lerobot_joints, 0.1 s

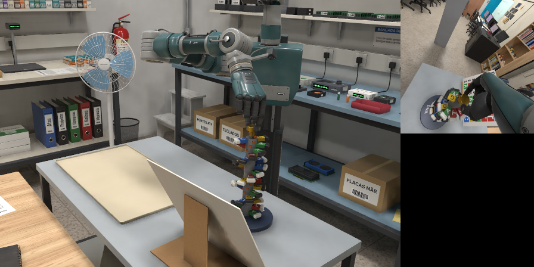R joints 106 35 -91 100 82 -66 38, 574 4 1135, 1 0 -100, 85 52 0, 12, tips 12 28 124, 17 66 125, 7 44 69, -10 42 62, -22 41 56. Torso joints 709. Base. Camera 1581 106 1457, -92 -22 -33, -24 97 2
{"j1.pos": 106.2, "j2.pos": 34.6, "j3.pos": -90.5, "j4.pos": 99.7, "j5.pos": 82.4, "j6.pos": -65.9, "j7.pos": 37.8, "grip.pos": 12, "thumb_x.pos": 12.0, "thumb_y.pos": 28.1, "thumb_z.pos": 124.3, "index_x.pos": 17.0, "index_y.pos": 65.8, "index_z.pos": 125.1, "middle_x.pos": 6.6, "middle_y.pos": 44.5, "middle_z.pos": 69.1, "ring_x.pos": -10.1, "ring_y.pos": 42.1, "ring_z.pos": 61.8, "little_x.pos": -21.8, "little_y.pos": 40.8, "little_z.pos": 55.5, "t1.pos": 709.3, "forward.pos": 0.0, "left.pos": 0.0, "turn_left.pos": 0.0}

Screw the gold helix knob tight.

{"j1.pos": 106.3, "j2.pos": 34.6, "j3.pos": -90.6, "j4.pos": 99.8, "j5.pos": 82.4, "j6.pos": -66.0, "j7.pos": 37.9, "grip.pos": 12, "thumb_x.pos": 14.9, "thumb_y.pos": 26.7, "thumb_z.pos": 123.8, "index_x.pos": 14.7, "index_y.pos": 68.2, "index_z.pos": 125.1, "middle_x.pos": 6.6, "middle_y.pos": 44.4, "middle_z.pos": 68.3, "ring_x.pos": -10.2, "ring_y.pos": 42.0, "ring_z.pos": 61.1, "little_x.pos": -21.3, "little_y.pos": 40.9, "little_z.pos": 55.1, "t1.pos": 709.3, "forward.pos": 0.0, "left.pos": 0.0, "turn_left.pos": 0.0}
